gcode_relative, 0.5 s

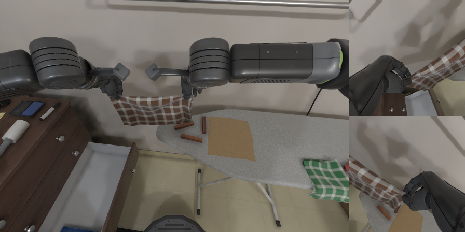R 445 -34 1152, 9 0 -100, 99 6 9, 0, tips 16 46 122, 21 61 124, 4 60 125, -13 57 122, -28 59 110. L 443 189 1150, 8 -1 -100, -100 5 -8, 0, tips 16 -49 122, 21 -63 125, 4 -64 124, -12 -60 122, -27 -63 109. Base. Head 0 49. Camera 76 7 1484, 66 0 -76, 0 -100 1

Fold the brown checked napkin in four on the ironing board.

T1 G91 G1 X-0.1 Y-4.0 Z-0.3 A0.0 B0.0 C0.0 S0.5
T2 G91 G1 X0.0 Y-4.1 Z0.5 A0.0 B0.0 C0.0 S0.3
M100 (base) -47.5 -94.0 -2.1
